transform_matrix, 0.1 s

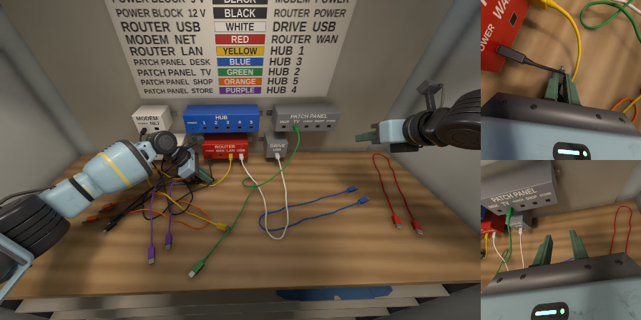R 587 -351 222, 76 8 -64, 10 -100 -1, 34. L 628 118 19, 11 -55 -83, -98 -21 1, 11. Base. Head 0 40. Camera 185 0 480, 76 0 -64, 0 -100 0
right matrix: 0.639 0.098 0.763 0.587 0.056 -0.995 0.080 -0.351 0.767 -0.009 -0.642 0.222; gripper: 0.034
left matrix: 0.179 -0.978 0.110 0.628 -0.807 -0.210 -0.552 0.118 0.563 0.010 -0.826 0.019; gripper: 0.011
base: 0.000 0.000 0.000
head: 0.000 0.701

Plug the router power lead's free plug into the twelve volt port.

right matrix: 0.640 0.097 0.763 0.588 0.056 -0.995 0.080 -0.351 0.767 -0.009 -0.642 0.222
left matrix: 0.179 -0.978 0.108 0.627 -0.810 -0.209 -0.548 0.127 0.558 0.010 -0.830 0.020; gripper: 0.000
